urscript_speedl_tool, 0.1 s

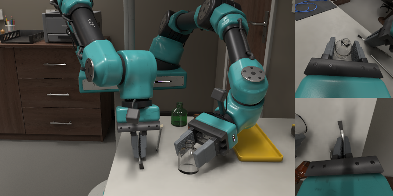R -19 344 624, 4 97 -26, -99 1 -14, 5. L 91 320 575, -74 31 -59, -63 0 78, 46. Camera 361, 0 33 95, 100 0 0

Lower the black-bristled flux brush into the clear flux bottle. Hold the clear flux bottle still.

speedl(in_tool([0.012, -0.003, -0.048, -0.01, 0.09, 0.00]), a=5) # right
rq_move(255) # right
speedl(in_tool([0.000, 0.000, 0.000, 0.00, 0.00, 0.00]), a=5) # left
rq_move(158) # left
